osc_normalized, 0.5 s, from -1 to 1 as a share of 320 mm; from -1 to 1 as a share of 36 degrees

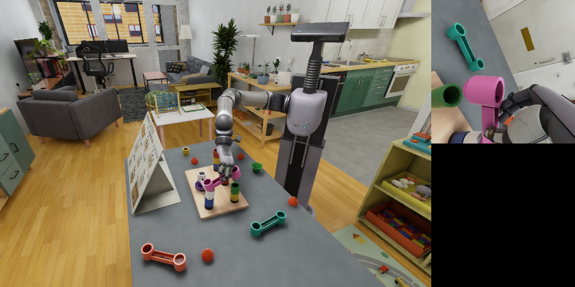R 647 -173 153, 26 -17 -95, 64 77 3, 16, tips 14 23 105, 20 52 106, 6 51 104, -8 36 47. Base. Camera 1173 123 636, -74 -46 -49, -52 85 0

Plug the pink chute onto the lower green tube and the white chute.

[-0.001, 0.004, 0.000, -0.105, -0.167, 0.015, 0.97, -0.003, -0.001, 0.000, 0.000, 0.000, 0.000, 0.000, 0.000, 0.000, 0.000, 0.000, 0.000, 0.000, 0.000, 0.000]
